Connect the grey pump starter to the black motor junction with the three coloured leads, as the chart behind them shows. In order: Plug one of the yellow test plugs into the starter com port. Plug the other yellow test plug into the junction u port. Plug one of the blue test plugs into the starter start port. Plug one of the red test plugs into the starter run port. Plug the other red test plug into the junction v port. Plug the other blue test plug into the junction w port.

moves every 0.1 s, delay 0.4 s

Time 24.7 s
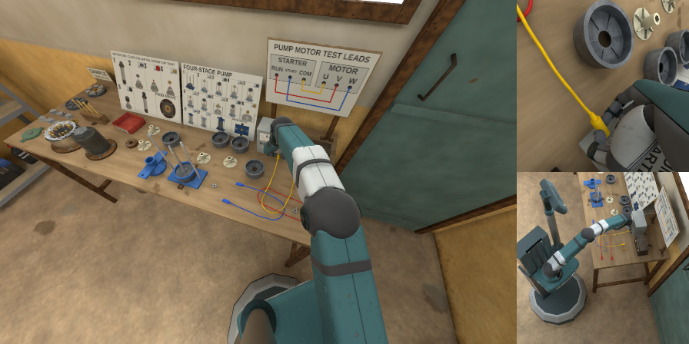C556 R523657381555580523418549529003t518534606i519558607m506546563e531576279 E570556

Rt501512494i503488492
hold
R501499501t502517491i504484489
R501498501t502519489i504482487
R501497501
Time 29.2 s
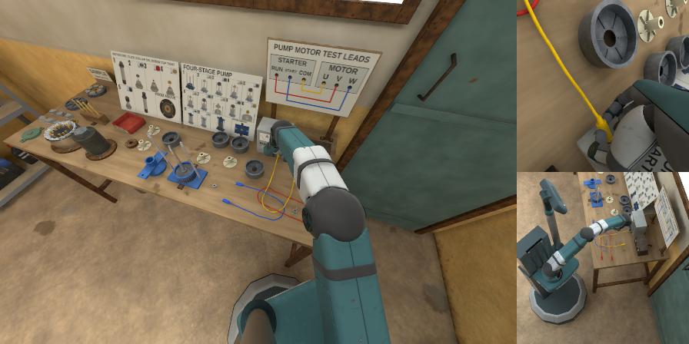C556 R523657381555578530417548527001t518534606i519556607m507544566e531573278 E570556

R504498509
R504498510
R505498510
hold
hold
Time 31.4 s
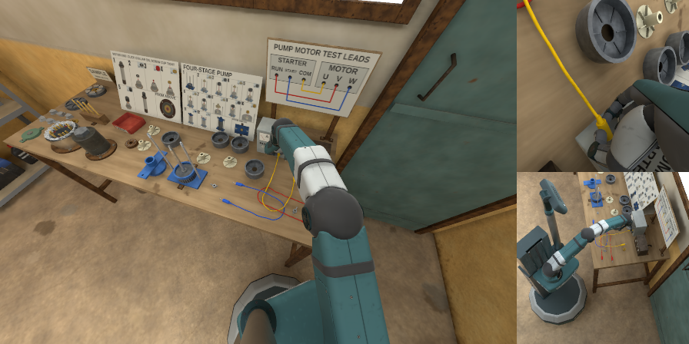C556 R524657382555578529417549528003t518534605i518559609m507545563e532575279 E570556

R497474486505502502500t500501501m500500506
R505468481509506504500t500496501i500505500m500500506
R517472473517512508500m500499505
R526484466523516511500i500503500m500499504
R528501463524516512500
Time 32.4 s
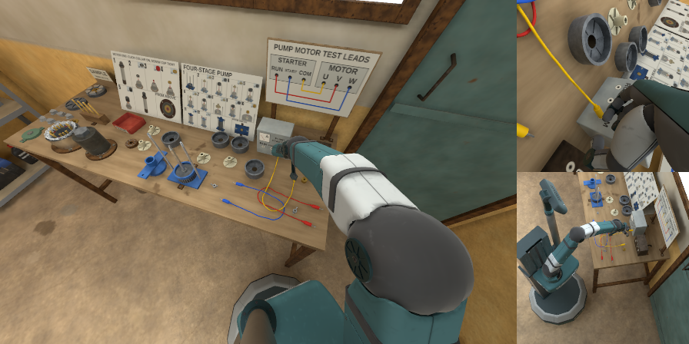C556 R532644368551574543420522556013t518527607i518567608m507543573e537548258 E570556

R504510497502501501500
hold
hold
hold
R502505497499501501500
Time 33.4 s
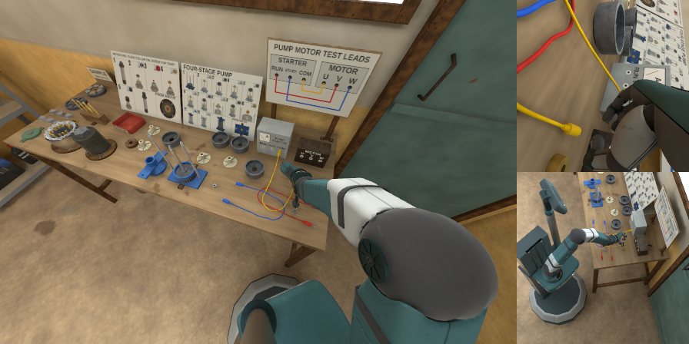C556 R539658358549572550428500569014t518526607i518567608m506543574e540549258 E570556

R501508498499500500500
R500504499i500495500
Rt500502500i501495500
Rt500497500i500499500
Rt500503497i501495497m500500498
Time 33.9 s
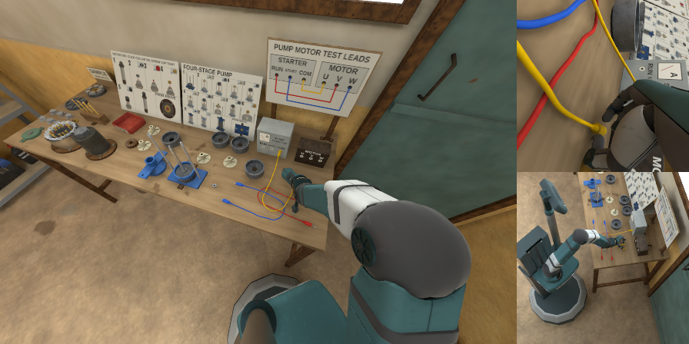C556 R541666356548574547430500572010t517529607i518565608m507543574e540552262 E570556

Rt501511494i502488493m500500497
Rt502514494i503487493m500500497
Rt501507497i501493497m500500497
Rt501505498i501494498m500500497
R500500500t501506498i500493497m500500497
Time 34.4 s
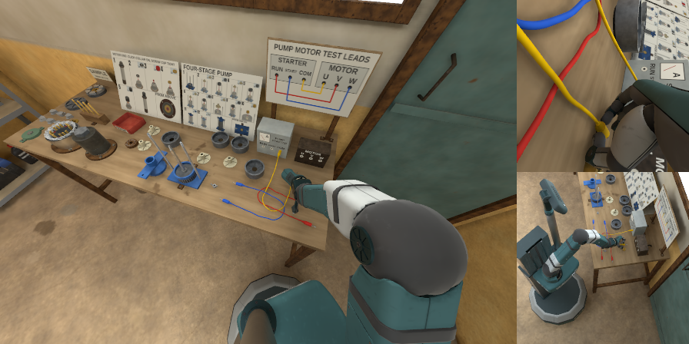C556 R541667356548574546430500572005t517532605i518559607m507543573e540552262 E570556

R500494500m500500497
R500489500t500504498i501494497m500500497
R501485500m500500497
R501485500m500500497
R501490500t500506497i501492496
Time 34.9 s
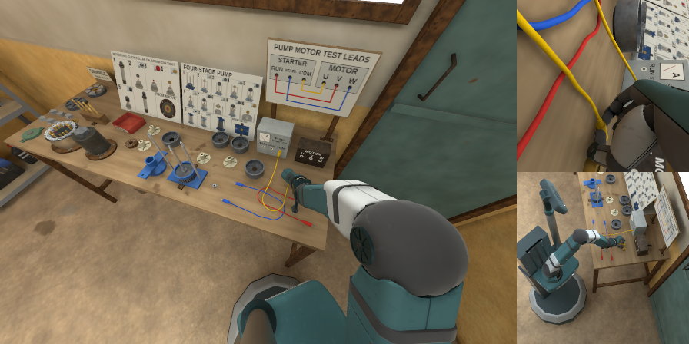C556 R541666356548574546430500572002t518534606i519558607m507543569e540552262 E570556

R500496500
Rm500501499
hold
R500500500500499499500
R501497503497496495500
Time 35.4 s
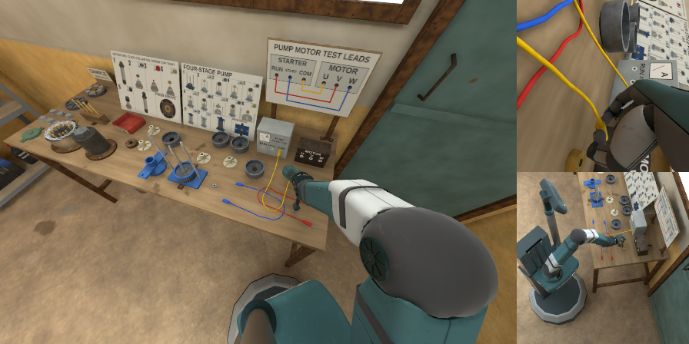C556 R541660356548574546430500572002t518534606i519558607m507543564e540549259 E570556

R502495506493492490500
R504491510489486483500
R505489512485481479500
R505488513484479480500t500508496i502491495m500501499
R505489512486480482500t500510495i502489494
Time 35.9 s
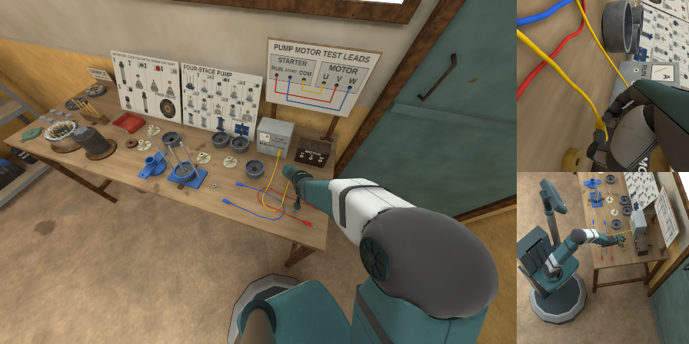C556 R541660357550573546428506569002t518534606i518558607m507544564e540549258 E570556

R505492511488483486500t500512494i502488493
R506497511490486489500t501513493i503486492
R505502511494491493500t501515492i503485491
R504506510497497497500i504484490
R503505506t500514492i503486491
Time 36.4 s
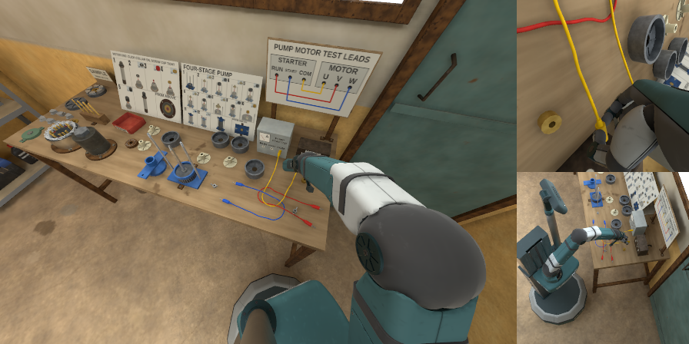C556 R544654363558566548419545536003t518534606i518558608m507545563e540550260 E570556

R501502502500500500500t500510495i502490494
Rt500507497i502492496m500500499
hold
R500500500
Rm500500501
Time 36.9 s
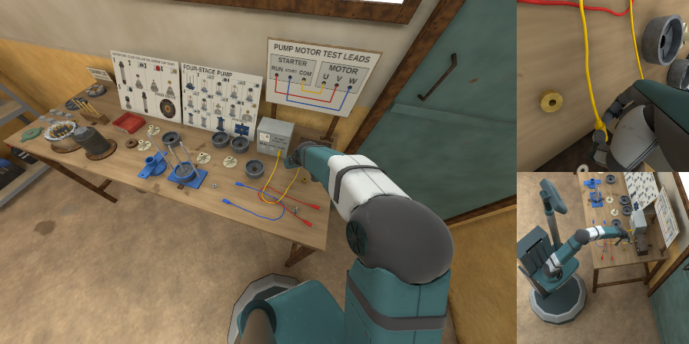C556 R546656367558565548420555523003t518534606i518558608m507545563e540555265 E570556

R501500502
R501500505
R502500506
R502500506
R502500505500501500500
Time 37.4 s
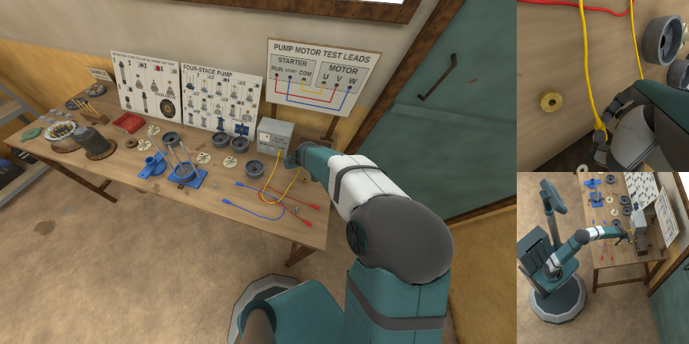C556 R545656368558565549420555523003t518534606i519558608m507545562e540555265 E570556

R502500505499501500500
R502499505
R501499503499500500500
Rt500507496i501492495
Rt500509496i501490494
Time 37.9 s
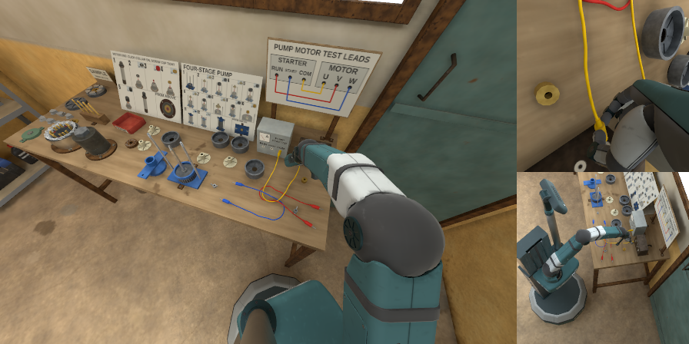C556 R546656370559565548420554524003t518534606i519558608m507545563e541556266 E570556

Rt500511495i501489493
R500500501t500514492i502486490
R501500504t501519488i504482487
R502500506t502520487i505481486
R502500508t501521487i504480486
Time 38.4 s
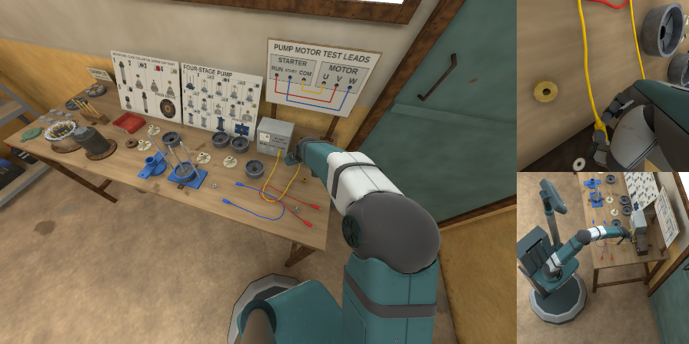C556 R547655371559566547420555523003t518533607i519558608m507545563e541557267 E570556

R503500508
R503499507
R503499508
R504499509
R504499509
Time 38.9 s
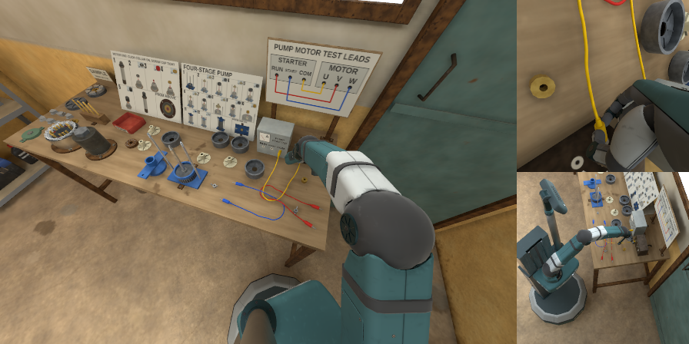C556 R547656373559566547420555523003t519533607i518558608m507545563e541559268 E570556

hold
hold
R501500501
R500500497
R499500496
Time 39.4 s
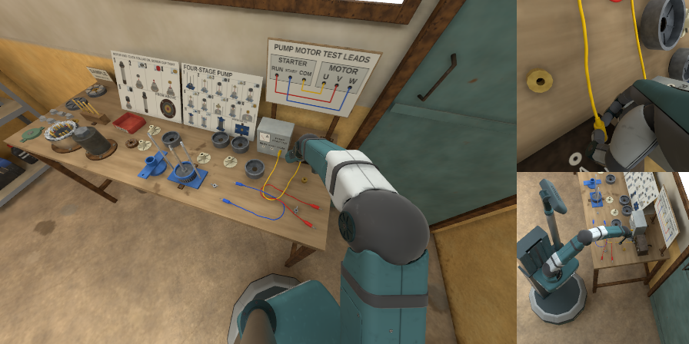C556 R548656375559566547420555523003t520533607i519557607m507545563e541560270 E570556

hold
hold
hold
hold
hold
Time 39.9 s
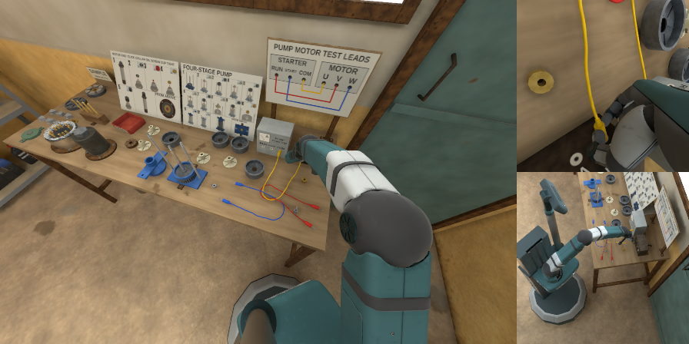C556 R547656374559566547420555524003t518534607i518558608m507545563e541559269 E570556

hold
R500500499500500500500t501518489i504482488
R500500500t500508496i501492496
Rt500499500i500501500
Rt500497500i500503500
Rt500495500i499505500
R499499499t500495501i500504500
R495494495499500501500t500499500i499504500m500499502
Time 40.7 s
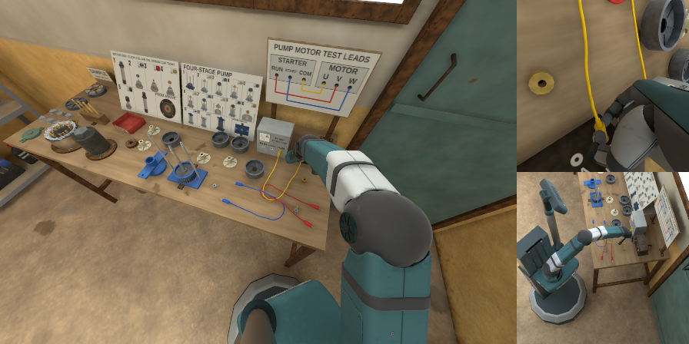C556 R547656374559566547420555524003t518533607i518557608m507545563e541559269 E570556

R490487490499502502500m500499506
R483477484496507506500t500502499i500501499
R478470480493514510500t500497499i500504499m500500506
R474471478489523514500m500500506
R472476477486531516500
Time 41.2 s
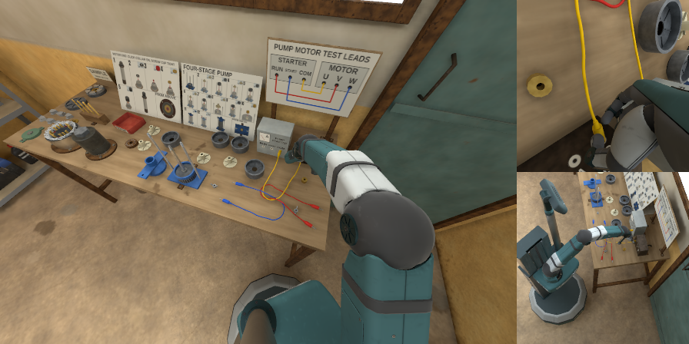C556 R546654373559566546420555524010t518529607i518563608m507545564e541559268 E570556

R471480476485535515500
R471482475485536513500
R472481476485536511500
R474480478486534508500
R477482480488530506500
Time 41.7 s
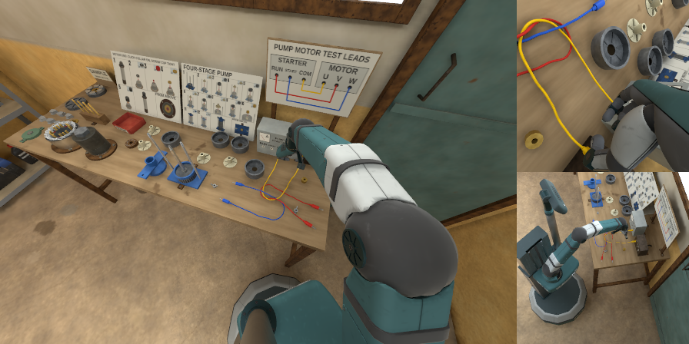C556 R534642361554583513422544545014t518526606i518567607m507544573e537552262 E570556

R481485483490524504500
R486488487493518502500
R490492491495513501500
R495496495497508501500
hold
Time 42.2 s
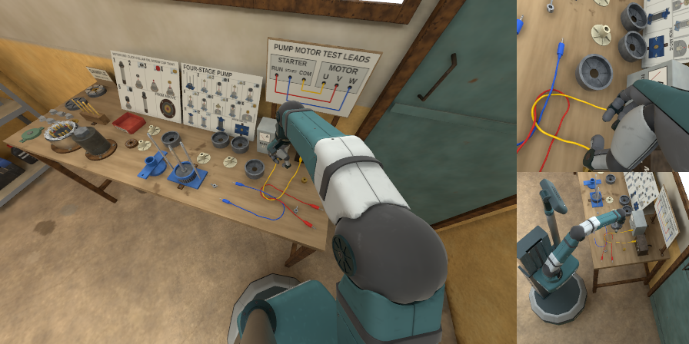C556 R520633347534588466451547573014t518526606i518567608m507544574e534552261 E570556

hold
hold
B500500497
B499500489
B498500477
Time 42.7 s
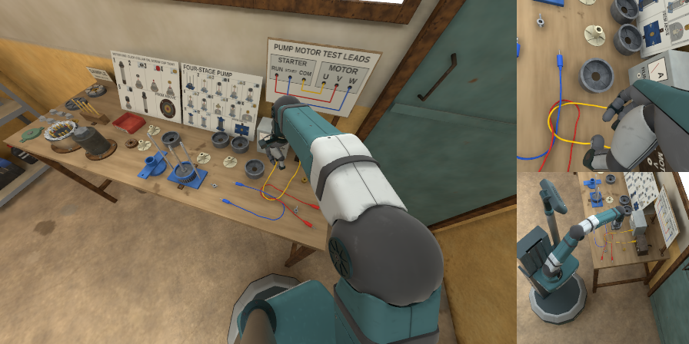C556 R516630344526586456463551577014t518526606i518567608m507544574e532551260 E570556

R501499500 B497500465
R501499500500500500500 B496500454
B495500444
R501500499 B494500435
B493500427
R501500500 B493500422
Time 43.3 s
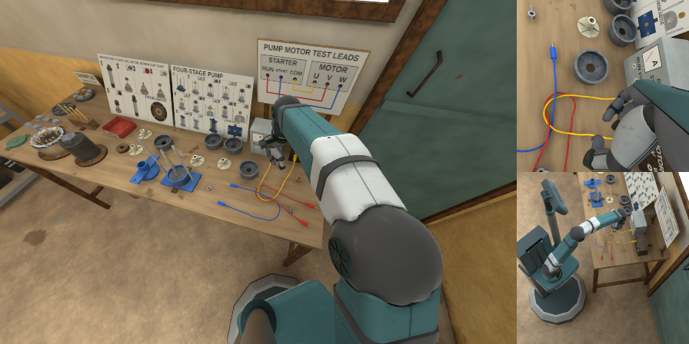C556 R517630344526586456463551577014t518526606i518567608m507544574e533551261 E570556

R501500500 B493501419
B492501418
B492501419
B493500421
B493500426
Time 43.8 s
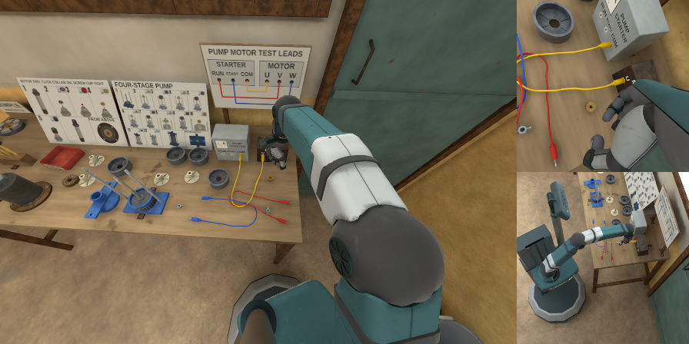C556 R517630344526586456463551577014t518526606i518567608m507544574e533551261 E570556

B494500431
B494500439
B495500448
R499499500 B496500459
B498500471
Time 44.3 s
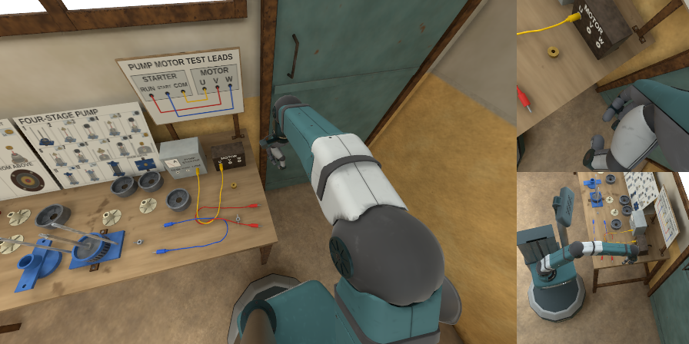C556 R517630344526586455463551577014t518526606i518567608m507544574e533551260 E570556

R499500500 B499500483
R499500500 B498500494
B492500500
B483500502
B472500500
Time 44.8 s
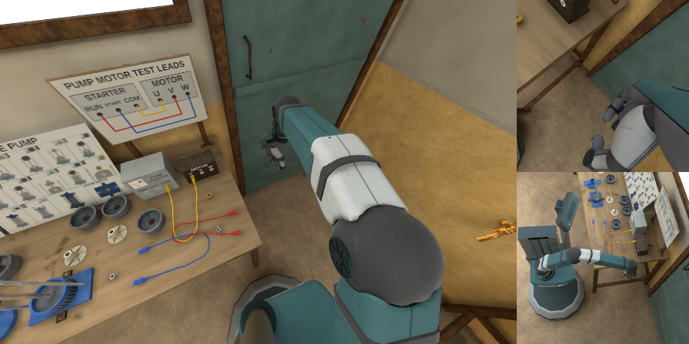C556 R517629344526586456463551577014t518526606i518567608m507544574e533551261 E570556

R499500499 B462500499
B453500499
B446500499
B439500499
B434500499
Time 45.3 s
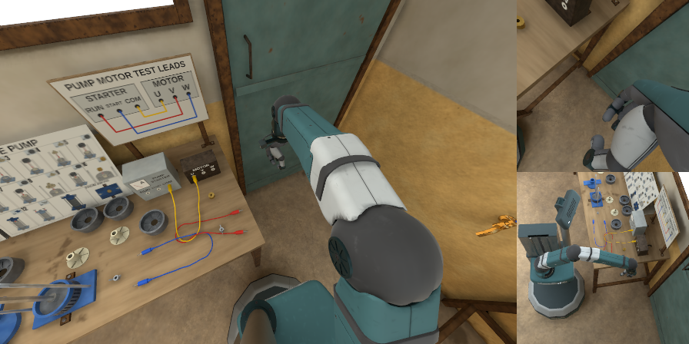C556 R516630344526586455463551577014t518526606i518567608m507544574e532551260 E570556

B430500500
B429500500
B429500500
B430500500
B432500500
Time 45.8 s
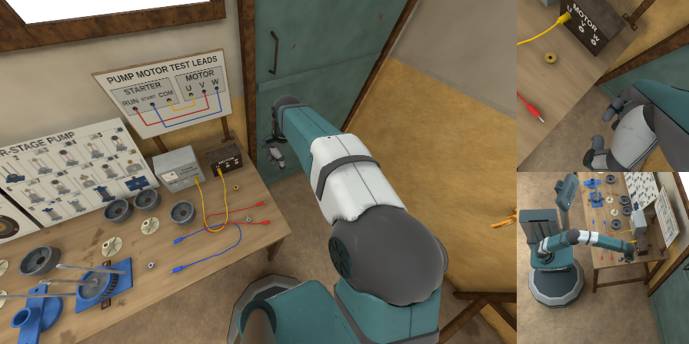C556 R516630344526586456463551577014t518526606i518567608m507544574e532551260 E570556

B437500500
B444500500
B451500500
B459500500
B468500500
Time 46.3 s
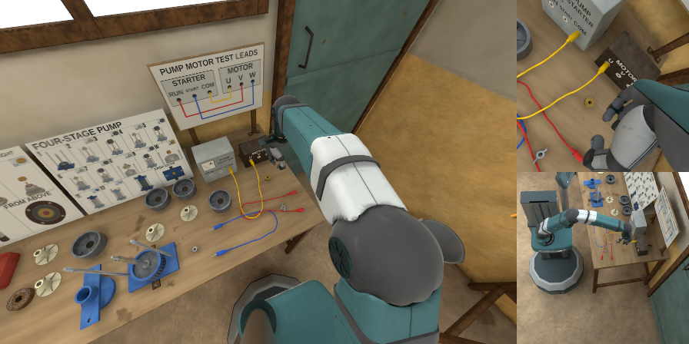C556 R516630344526586456463551577014t518526606i518567608m507544574e533551261 E570556

B479500500
B490500500
hold
hold
hold
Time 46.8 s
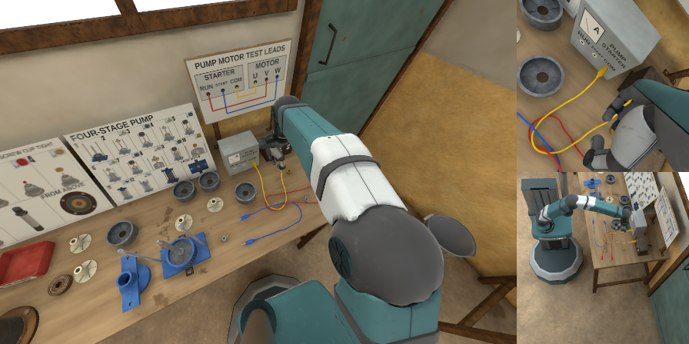C556 R517630344526586456463551577014t518526606i518567608m507544574e533551261 E570556

hold
hold
hold
R498502497498507500500
R496505494495515501500
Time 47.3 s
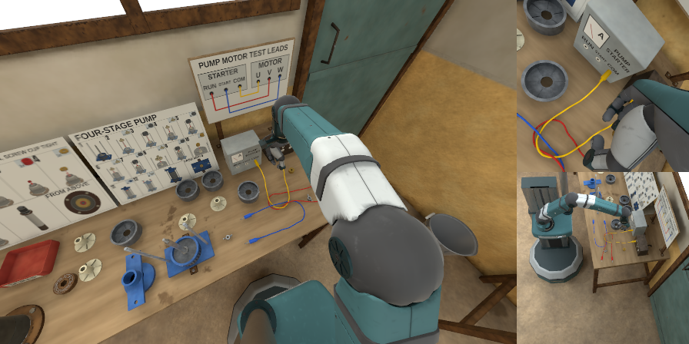C556 R516630344526586456463551577014t518526606i518567608m507544574e533551260 E570556

R493509491492525500500
R491512488489532499500
R490515484488538498500
R489516482487542495500
R487516480487544493500
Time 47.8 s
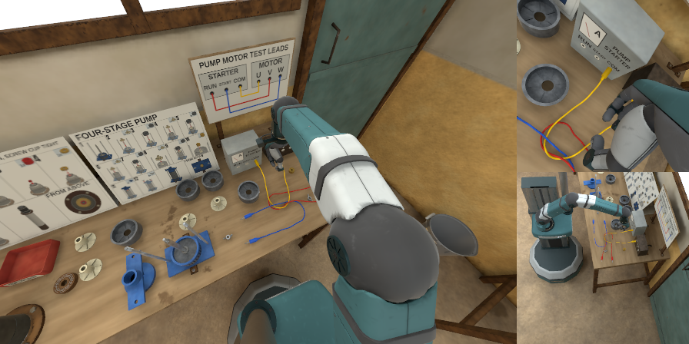C556 R515631342518584448474555579014t518526606i518567608m507544574e532552261 E570556

R487515480487543490500
R486513479488543488500
R486512478488542485500
R485508477489541482500
R484505477490540479500
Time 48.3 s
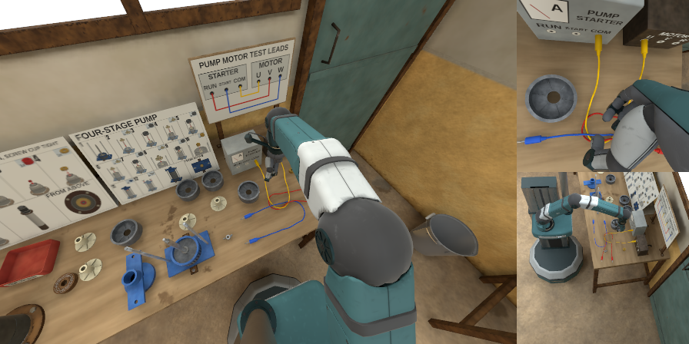C556 R508638332479571432533570563014t518526606i518567608m507544574e530555264 E570556

R483504477491539476500
R482506477492537473500
R482512477493534472500
R483518478495530471500
R485522482497525474500
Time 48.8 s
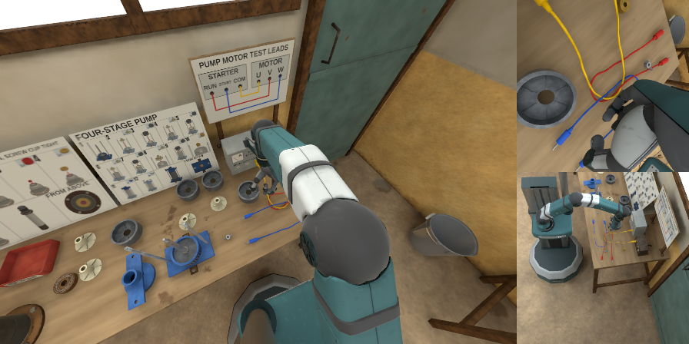C556 R499643321454570445581558505014t518526606i518567608m507544574e526557265 E570556

R487522485498520477500
R490519489499514482500
R493514492499509487500
R497508496500505493500
hold
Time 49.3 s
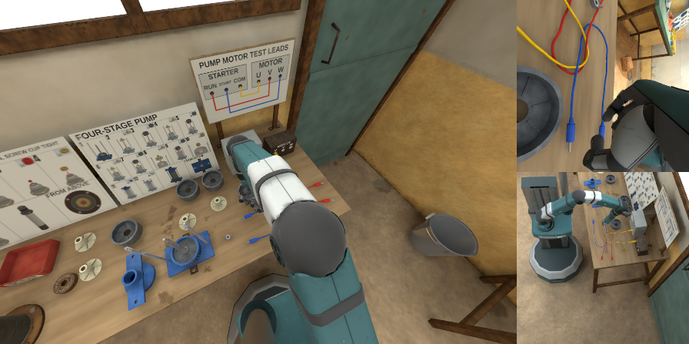C556 R491652311466586462587514454014t518526606i518567608m507544574e516562266 E570556

hold
hold
hold
hold
R500506500
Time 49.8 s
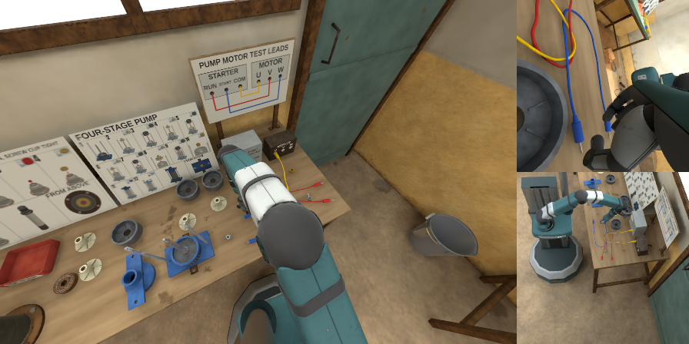C556 R489657308476591465582500443014t518526606i518567608m507544574e511568268 E570556

R501512500499499501500
R501518500
R501520500
R500517500
R500512500t500505500i500495500
R500507500500500500500
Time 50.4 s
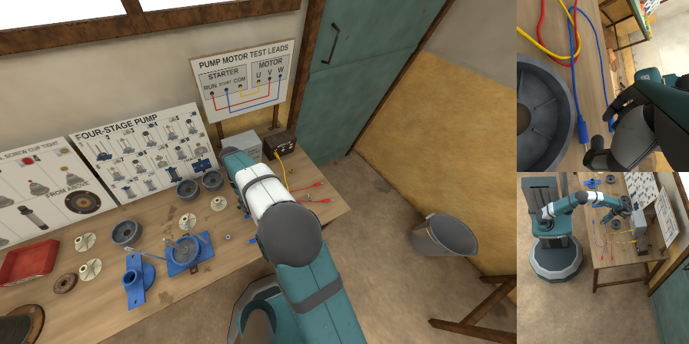C556 R489660308476590464583500444014t518526606i518567608m507544574e511569269 E570556

Ri500495500
R500501500t500502500i501495500m500500501
Ri501495500
Rt500502500i501495500
Rt500501499i500498499
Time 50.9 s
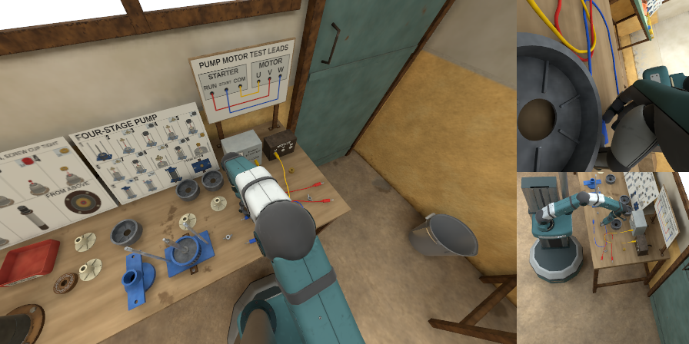C556 R489667308476590464583500444008t518530606i518563608m507544574e510573271 E570556

Rt501508496i501494496m500500497
Rt501513492i502489492
Rt502514493i503488493m500500497
R500499500t502516492i503486493m500500497
R500494500m500500497
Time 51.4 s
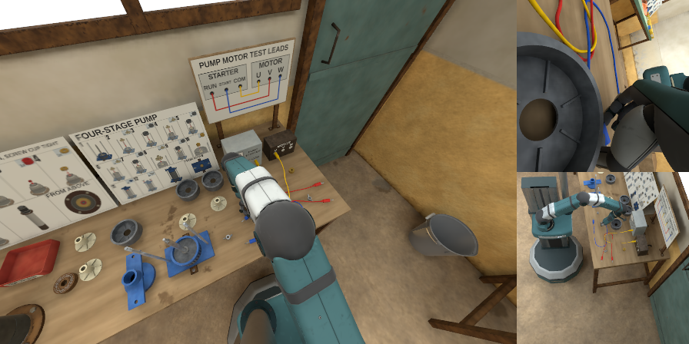C556 R489667308476590464583500444005t518531607i518558608m507544574e510573271 E570556

R500489500m500500497
R500485500i502486492m500500497
R500485499
R500491499m500500497
hold
